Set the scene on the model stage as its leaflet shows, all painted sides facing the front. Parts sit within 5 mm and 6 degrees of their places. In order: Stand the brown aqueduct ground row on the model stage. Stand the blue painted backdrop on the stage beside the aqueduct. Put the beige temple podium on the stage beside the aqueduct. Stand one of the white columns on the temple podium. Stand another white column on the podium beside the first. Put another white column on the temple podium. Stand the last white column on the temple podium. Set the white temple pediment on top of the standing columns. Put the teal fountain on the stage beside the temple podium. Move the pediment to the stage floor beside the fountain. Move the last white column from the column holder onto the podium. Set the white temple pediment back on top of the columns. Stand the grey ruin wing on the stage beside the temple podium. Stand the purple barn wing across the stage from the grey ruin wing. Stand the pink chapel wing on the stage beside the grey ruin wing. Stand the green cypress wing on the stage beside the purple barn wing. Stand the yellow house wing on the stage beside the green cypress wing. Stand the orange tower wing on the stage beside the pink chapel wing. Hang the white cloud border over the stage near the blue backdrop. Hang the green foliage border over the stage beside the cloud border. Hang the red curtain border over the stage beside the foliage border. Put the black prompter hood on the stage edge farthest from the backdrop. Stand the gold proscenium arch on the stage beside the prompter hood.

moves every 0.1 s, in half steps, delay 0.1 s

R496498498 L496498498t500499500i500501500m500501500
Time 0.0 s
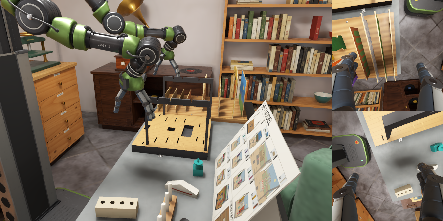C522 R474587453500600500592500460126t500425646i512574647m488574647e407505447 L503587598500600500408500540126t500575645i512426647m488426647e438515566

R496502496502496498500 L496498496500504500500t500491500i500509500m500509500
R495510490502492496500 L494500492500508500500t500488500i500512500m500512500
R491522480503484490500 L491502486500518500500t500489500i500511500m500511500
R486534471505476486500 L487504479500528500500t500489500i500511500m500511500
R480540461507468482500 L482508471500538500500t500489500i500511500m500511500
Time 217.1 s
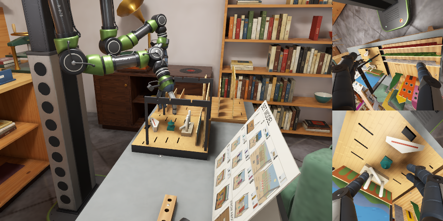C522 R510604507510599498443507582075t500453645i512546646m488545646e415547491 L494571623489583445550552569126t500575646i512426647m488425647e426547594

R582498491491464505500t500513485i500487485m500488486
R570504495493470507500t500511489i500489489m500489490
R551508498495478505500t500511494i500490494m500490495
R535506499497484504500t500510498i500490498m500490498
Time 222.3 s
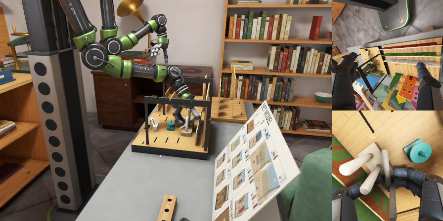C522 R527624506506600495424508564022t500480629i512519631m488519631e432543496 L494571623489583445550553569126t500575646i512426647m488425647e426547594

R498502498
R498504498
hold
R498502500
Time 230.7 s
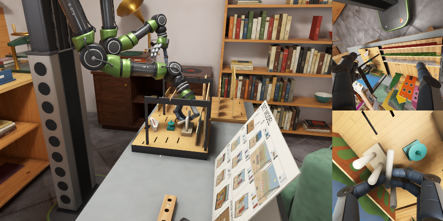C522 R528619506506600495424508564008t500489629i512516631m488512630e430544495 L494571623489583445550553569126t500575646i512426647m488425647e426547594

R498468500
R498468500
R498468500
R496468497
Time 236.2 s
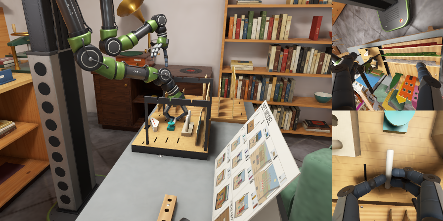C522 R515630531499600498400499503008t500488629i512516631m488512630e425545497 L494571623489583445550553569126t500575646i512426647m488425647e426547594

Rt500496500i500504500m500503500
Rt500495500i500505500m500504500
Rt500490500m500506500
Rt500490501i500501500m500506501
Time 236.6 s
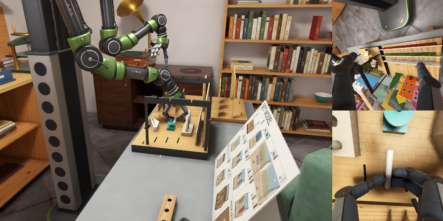C522 R515630531499600498400499503018t500483629i512521631m488516630e425545497 L494571623489583445550553569126t500575646i512426647m488425647e426547594

Rt500491501
Rt500494501
hold
R498496498502508498500
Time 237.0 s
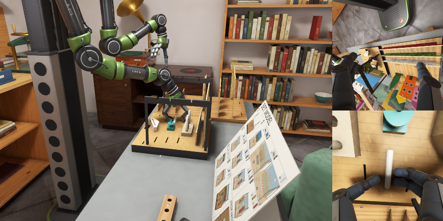C522 R515630531499600498400499503027t500476629i512520631m488520631e425545497 L494571623489583445550553569126t500575646i512426647m488425647e426547594

R497494495502516498500t500499501
R495490495504522499500
R495490495502524498500t500503500
R493490491502518498500t500504500
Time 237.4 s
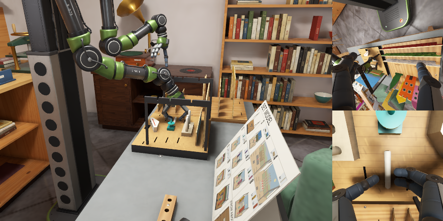C522 R515629530500600500401500513028t500475630i512520631m488520631e424545496 L494571623489583445550553569126t500575646i512426647m488425647e426547594

R495494483
R494498475
R494500473
R492500472
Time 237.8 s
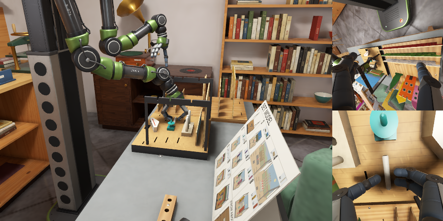C522 R514629527500600500402500518025t500478630i512520631m488520631e422545495 L494571623489583445550553569126t500575646i512426647m488425647e426547594

R492498474
R495498481
hold
hold
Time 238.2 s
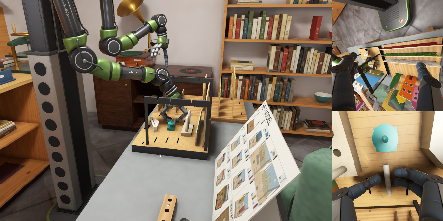C522 R513628523500600500402500518025t500478630i512520631m488520631e421546494 L494571623489583445550553569126t500575646i512426647m488425647e426547594

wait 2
R498500500
R498502500
hold
R498502498
R498502498
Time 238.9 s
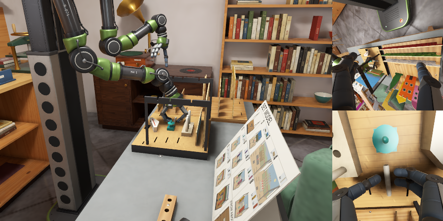C522 R513629523500600500402500518025t500478630i512520631m488520631e421546494 L494571623489583445550553569126t500575646i512426647m488425647e426547594

R498504498
hold
R498504500
hold
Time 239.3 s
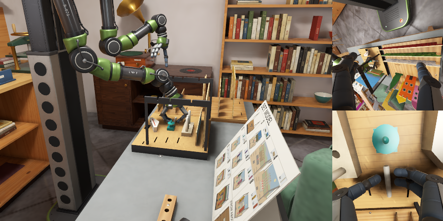C522 R513630523500600500402500518025t500478630i512520631m488520631e421546494 L494571623489583445550553569126t500575646i512426647m488425647e426547594

R498504500
hold
R498504498
hold
R496502499
hold
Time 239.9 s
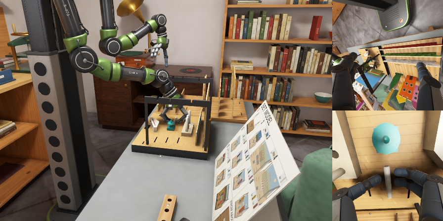C522 R514630523500600500402500518024t500479629i512520631m488520631e421546494 L494571623489583445550553569126t500575646i512426647m488425647e426547594

hold
Rt500499500
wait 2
Rt500504501i500495500m500495500
hold
Ri500495500m500495500
Rt500505500i500495500m500495500
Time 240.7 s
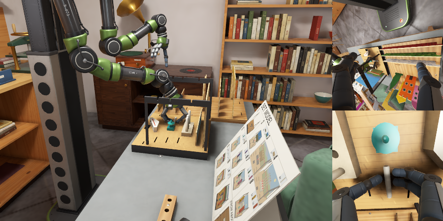C522 R514630524500600500402500518017t500482629i512516631m488516631e421546494 L494571623489583445550553569126t500575646i512426647m488425647e426547594

R496502497t500505500i500495500m500495500
Rt500505500i500495500m500495500
Rt500505501i500495500m500495500
Rt500501500i500499499m500499499
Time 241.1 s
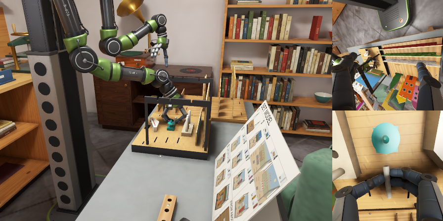C522 R514630523500600500402500518008t500486630i512511631m488511631e421546494 L494571623489583445550553569126t500575646i512426647m488425647e426547594

Rt500502498i500498498m500498498
hold
Rt500503498i500497499m500497499
Ri500497499
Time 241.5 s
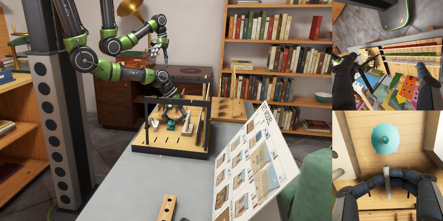C522 R513630523500600500402500518007t500487628i512511630m488511630e421546494 L494571623489583445550553569126t500575646i512426647m488425647e426547594

hold
R498502500
hold
hold
hold
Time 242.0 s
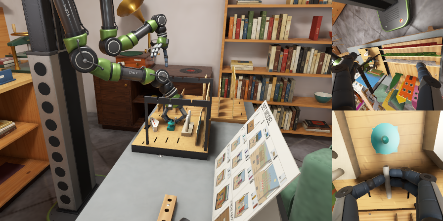C522 R513630523500600500402500518007t500487628i512511631m488511631e421546494 L494571623489583445550553569126t500575646i512426647m488425647e426547594

hold
hold
hold
hold
R498500498
hold
hold
R498502500
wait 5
R498492500
R498486498
R498478498
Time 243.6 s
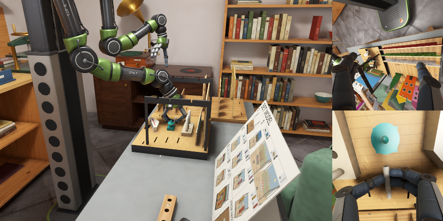C522 R513630523500600500402500518007t500487629i512511631m488511631e421546494 L494571623489583445550553569126t500575646i512426647m488425647e426547594

R498476498
R498474500
R498476500
R498476500
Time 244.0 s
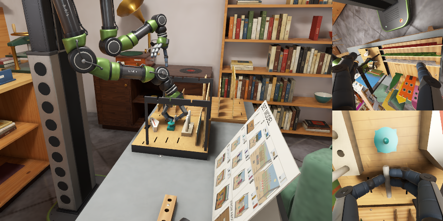C522 R513626523500600500402500518007t500487629i512511631m488511631e420546493 L494571623489583445550553569126t500575646i512426647m488425647e426547594

R498478500
R498482500
hold
hold
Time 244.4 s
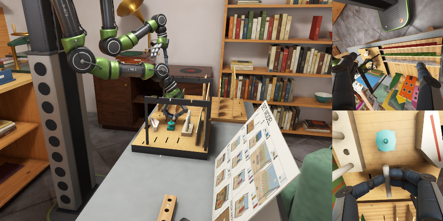C522 R513623523500600500402500518007t500487629i512511631m488511631e419546493 L494571623489583445550553569126t500575646i512426647m488425647e426547594

hold
R494494497498506498500
R491488494497512493500
R483478491496520489500
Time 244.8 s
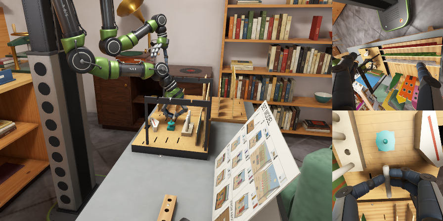C522 R513622523501600499402501520007t500487629i512511631m488511631e418546493 L494571623489583445550553569126t500575646i512426647m488425647e426547594

R478470486494528487500
R479464482493536483500
R483462477493540483500
R488462474493542481500
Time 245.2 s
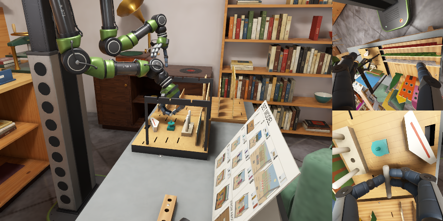C522 R510616520510599495408511538007t500487629i512511631m488511631e413547491 L494571623489583445550553569126t500575646i512426647m488425647e426547594

R493462470495544483500t500503500m500497498
R495462471495544483500
R497462469497544481500
R499464467497544481500
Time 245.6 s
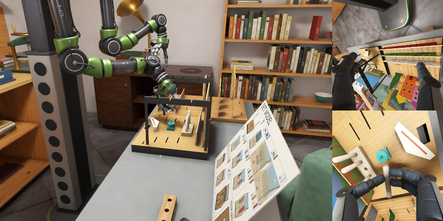C522 R509610515518598488423522560007t500487630i512511631m488511630e411547490 L494571623489583445550553569126t500575646i512426647m488425647e426547594

R499464467497544481500
R499466465499544482500
R499464467499542480500
R501466466500542478500
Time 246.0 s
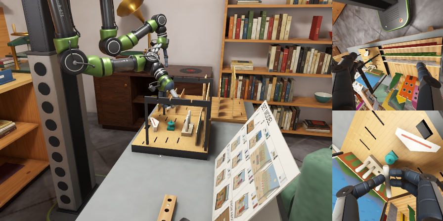C522 R510604509526595482444530577007t500487630i512511631m488511630e411547490 L494571623489583445550553569126t500575646i512426647m488425647e426547594

R501464466500542478500
R501466466502542478500
R499464465504542476500
R499464465504542476500
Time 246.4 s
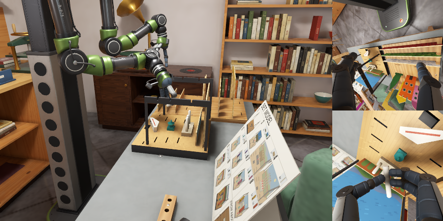C522 R510598504533591476469535589007t500487630i512511631m488511630e412547491 L494571623489583445550553569126t500575646i512426647m488425647e426547594

R499464465504540476500
R500464464506540475500t500503498
R500464464506540475500
R500464464508540473500
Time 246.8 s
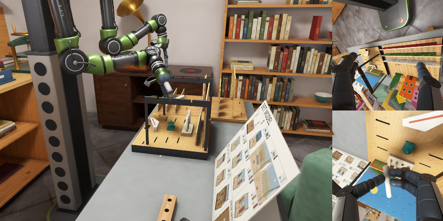C522 R511592497540587470497534594007t500487630i512511631m488511630e412547490 L494571623489583445550553569126t500575646i512426647m488425647e426547594

R502464464508538473500
R502464464509538471500
R500466464509536471500
R500466464509536471500
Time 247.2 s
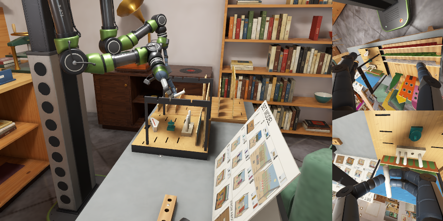C522 R512585491547581465524527593007t500487629i512511631m488511630e412547490 L494571623489583445550553569126t500575646i512426647m488425647e426547594

R500466462511536471500
R502468462513534470500
R504468462513534468500
R504472460513532468500
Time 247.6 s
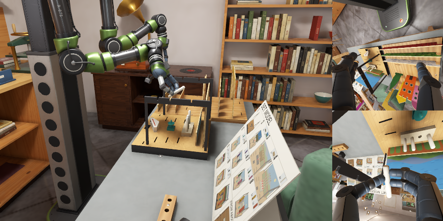C522 R512580485553575460546514588007t500487629i512511631m488511630e411547490 L494571623489583445550553569126t500575646i512426647m488425647e426547594

R504472460513532468500
R504474460513532468500
R504474460515530468500
R506476461518530466500
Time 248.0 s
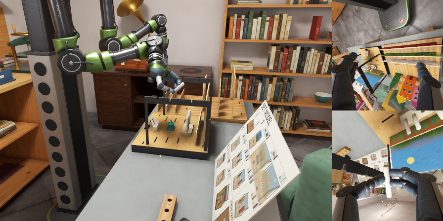C522 R514575478559568455563497578007t500487629i512511631m488511630e411547489 L494571623489583445550553569126t500575646i512426647m488425647e426547594

R506476461518530466500
R504476462518530466500t500504497i500498499m500498499
R504478464517530468500
R504478464519530469500
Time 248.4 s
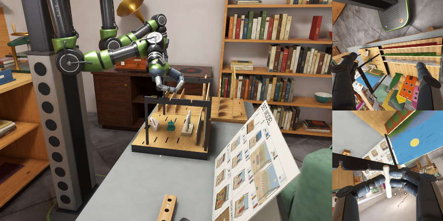C522 R515571471563561451573475564006t500487629i512511631m488511630e410547489 L494571623489583445550553569126t500575646i512426647m488425647e426547594

R504478464521530469500
R503478466521530469500
R501478468521530469500
R501478470521530471500
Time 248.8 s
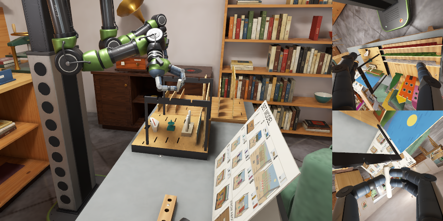C522 R516568465565555447576455546006t500488628i512511631m488511630e410547488 L494571623489583445550553569126t500575646i512426647m488425647e426547594

R501476470521530471500
R501476470521530471500
R502474472521530469500
R502474472523530469500
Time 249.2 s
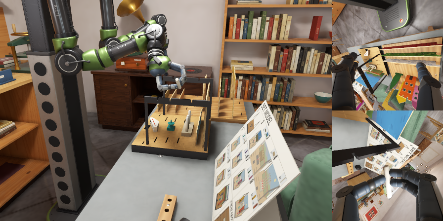C522 R517563460564551442573437525006t500488628i512511631m488511630e411547488 L494571623489583445550553569126t500575646i512426647m488425647e426547594

R502474474523530469500
R500474472521530471500
R500472474521530469500
R500472472521530469500
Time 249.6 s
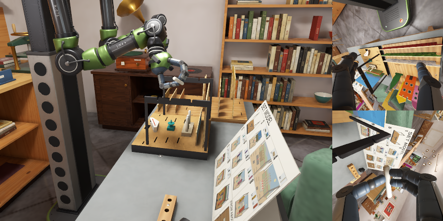C522 R517559455562547437563422504006t500488628i512511631m488511630e412547488 L494571623489583445550553569126t500575646i512426647m488425647e426547594

R500472474521528469500
R500472474519528469500
R500472476519526469500
R500476476517524470500
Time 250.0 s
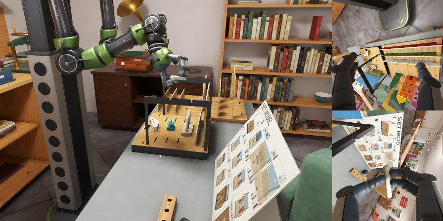C522 R518554451559544432546413484006t500488628i512511631m488511630e413547487 L494571623489583445550552569126t500575646i512426647m488425647e426547594

R501480480514520474500
R501484484511514482500
R500488490506510487500
R497494495503506492500
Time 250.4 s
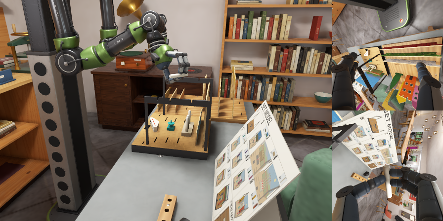C522 R518551448558541430533409473006t500488628i512511631m488511630e413547487 L494571623489583445550552569126t500575646i512426647m488425647e426547594

R496498497t500502499
hold
R498498500
hold
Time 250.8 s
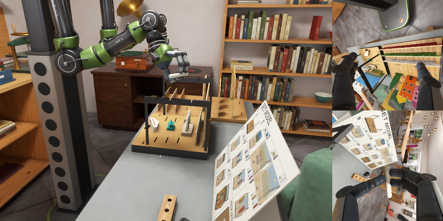C522 R518551448557541429531409473006t500487629i512511631m488511630e412547487 L494571623489583445550552569126t500575646i512426647m488425647e426547594

R498500500 L498500500
R498510500e502510500 L498510500e500510500
R498526500e500528500 L498526500e500528500
R498544500e500544500 L498544500e500544500
R498554500e500552500 L498554500e500552500
R498554500e500554500 L498554500e500554500
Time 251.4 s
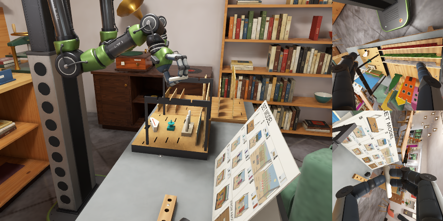C522 R518556448557541429531409473006t500487629i512511631m488511630e412553487 L494577623489583445550552569126t500575646i512426647m488425647e426553594

R498544500e502548500 L498542500e502548500
Re502532500 L498524500e502532502
hold
hold
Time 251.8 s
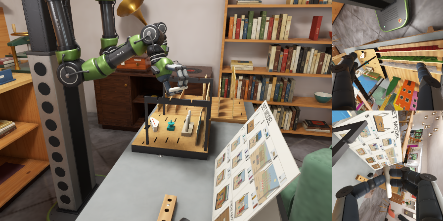C522 R518563448557541429531409473006t500487629i512511631m488511630e413559487 L494583623489583445550552569126t500575646i512426647m488425647e426559595

hold
hold
R495506493503502494500
R494512485506506491500
R492520474509510481500
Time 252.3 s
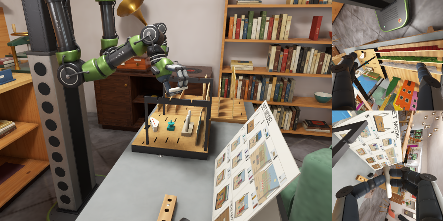C522 R518564447558540429529409472006t500487629i512511631m488511630e411559487 L494584623489583445550552569126t500575646i512426647m488425647e426559595

R492528464510514473500
R489536456514516466500
R486540451514518464500
R486542447517518460500
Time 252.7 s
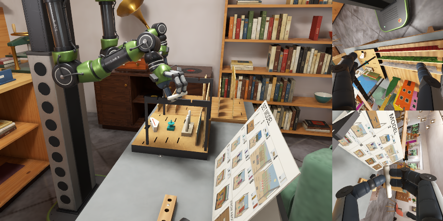C522 R517569441558536427512408464006t500487629i512511631m488511630e405559488 L494584623489583445550553569126t500575646i512426647m488425647e426559595

R486542447517518460500
R486544447517518458500i500497498
R486542447515516458500
R487542445515516458500
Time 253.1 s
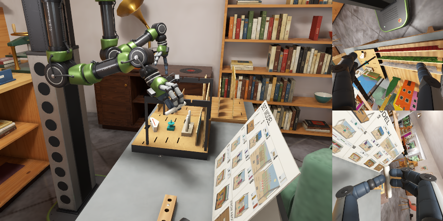C522 R515576432557530424486412455006t500487629i512511630m488511630e398559490 L494584623489583445550552569126t500575646i512426647m488425647e426559595

R485542445517514458500
R485542445517514458500
R485542445517512458500
R487542445515512458500
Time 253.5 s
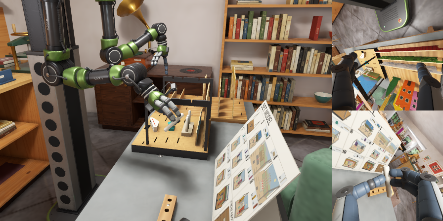C522 R513583422557524421461423449006t500487629i512511630m488511630e396558493 L494584623489583445550552569126t500575646i512426647m488425647e426559595

R487542443515510456500
R487542443515510456500
R485542443517510456500
R486542447517508458500
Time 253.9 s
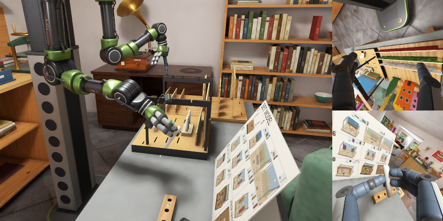C522 R511590413557516420440441446006t500487629i512511630m488511630e397559494 L494584623489583445550552569126t500575646i512426647m488425647e426559595

R486542449517508460500
R488542451515506460500
R488542451514506462500
R487544453515506460500
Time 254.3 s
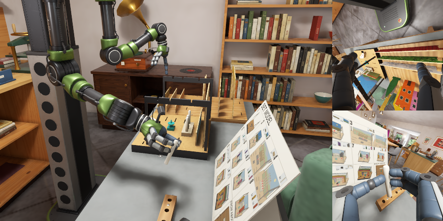C522 R509598404557511419426463444006t500487629i512511630m488511630e402559491 L494584623489583445550552569126t500575646i512426647m488425647e426559595

R489546454515506458500
R489550458515506458500
R490550462513504459500
R490550472509504467500
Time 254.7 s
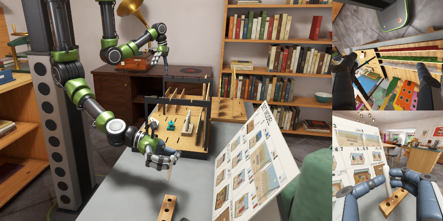C522 R508607396556505418419486444006t500487629i512511630m488511630e410559484 L494584623489583445550552569126t500575646i512426647m488425647e426559595

R493546483508504477500
R495542493
R498536500
R498528502500500498500
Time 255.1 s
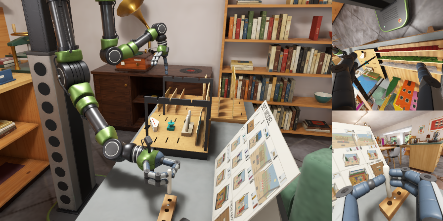C522 R507615393555501417417499445006t500487629i512511630m488511630e417558477 L494583623489583445550552569126t500575646i512426647m488425647e426559595

hold
hold
hold
hold
